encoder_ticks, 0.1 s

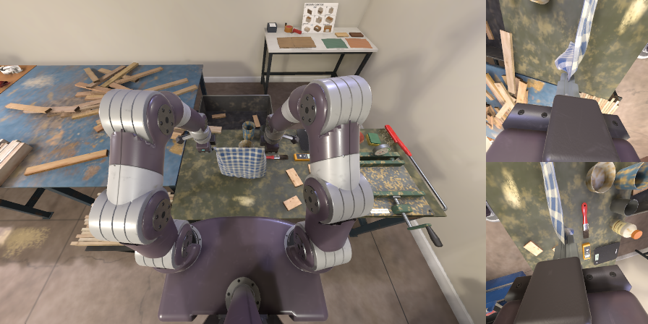R joints -11 25 9 112 -6 22 -74, 466 -116 1086, 21 0 -98, 98 2 21, 4. L joints -5 10 34 98 -3 25 -82, 468 159 1088, 22 0 -98, -98 -1 -22, 2. Torso joints 831. Base. Head 0 57. Camera 13 0 1694, 54 0 -84, 0 -100 0
1918,2330,2155,3322,1981,2298,1201,4,1992,2165,2438,3158,2014,2334,1119,2,831,0,0,2048,2048,2700

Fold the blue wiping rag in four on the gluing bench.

1912,2323,2191,3365,1953,2228,1237,0,1989,2153,2475,3198,2004,2269,1132,1,831,0,0,2048,2048,2700
